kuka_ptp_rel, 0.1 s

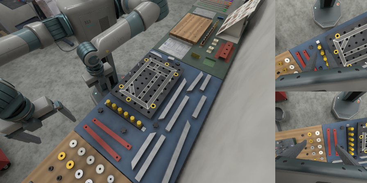R joints 115 60 -99 93 -77 103 -146, 587 -439 257, 0 0 -100, 0 100 0, 128. L joints 111 -8 -100 87 113 -79 91, 492 -188 170, -1 1 -100, 0 100 1, 38. Torso joints 673. Base. Camera 899 -263 755, -44 30 -85, 60 80 -2

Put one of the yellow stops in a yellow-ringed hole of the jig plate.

L: PTP_REL {A1 -0.87, A2 -0.30, A3 -0.58, A4 0.09, A5 -0.84, A6 0.64, A7 0.38}
